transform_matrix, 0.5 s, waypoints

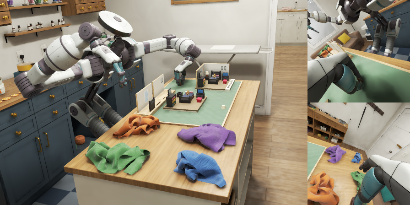R 523 -605 300, 1 1 -100, 93 -36 1, 119, tips 21 -14 152, 30 130 154, 6 130 155. L 506 260 36, -2 -3 -100, 43 90 -4, 2, tips 21 -42 154, 24 -75 155, 8 -54 93. Base. Camera 1311 -1730 670, -44 83 -34, 90 44 -7
right matrix: 0.358 0.934 0.010 0.523 0.934 -0.358 0.006 -0.605 0.009 0.007 -1.000 0.300; gripper: 0.119; thumb: 0.021 -0.014 0.152; index: 0.030 0.130 0.154; middle: 0.006 0.130 0.155
left matrix: -0.904 0.426 -0.024 0.506 0.427 0.904 -0.031 0.260 0.008 -0.038 -0.999 0.036; gripper: 0.002; thumb: 0.021 -0.042 0.154; index: 0.024 -0.075 0.155; middle: 0.008 -0.054 0.093
base: 0.000 0.000 0.000

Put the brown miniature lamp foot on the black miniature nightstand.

right matrix: 0.358 0.934 0.010 0.524 0.934 -0.358 0.006 -0.605 0.009 0.007 -1.000 0.300
left matrix: -0.904 0.426 -0.024 0.512 0.427 0.904 -0.031 0.241 0.008 -0.038 -0.999 0.052; gripper: 0.000; thumb: 0.022 -0.052 0.150; index: 0.025 -0.064 0.152; middle: 0.008 -0.054 0.086
